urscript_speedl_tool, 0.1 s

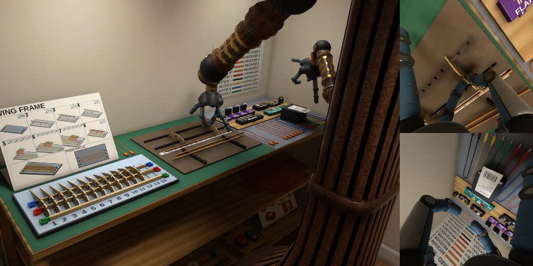R 610 476 1874, -1 77 64, -94 22 -27, 37, tips 0 -29 163, 146 0 157, 0 28 163, -146 0 158. L 85 675 1672, 0 100 0, 75 0 66, 10, tips 0 15 179, 146 0 157, 0 -15 179, -145 0 158. Base. Camera 1483, 2 40 92, 100 -5 0

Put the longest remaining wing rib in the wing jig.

speedl(in_tool([0.000, 0.000, 0.000, 0.00, 0.00, 0.00]), a=5) # right
rq_move(206) # right
set_thumb([0.000, 0.000, 0.000]) # right
set_index([0.000, 0.000, 0.000]) # right
set_middle([0.000, 0.000, 0.000]) # right
set_ring([0.000, 0.000, 0.000]) # right
speedl(in_tool([0.000, 0.000, 0.000, 0.00, 0.00, 0.00]), a=5) # left
rq_move(242) # left
set_thumb([0.000, 0.000, 0.000]) # left
set_index([0.000, 0.000, 0.000]) # left
set_middle([0.000, 0.000, 0.000]) # left
set_ring([0.000, 0.000, 0.000]) # left
set_base([0.000, 0.000, 0.00])
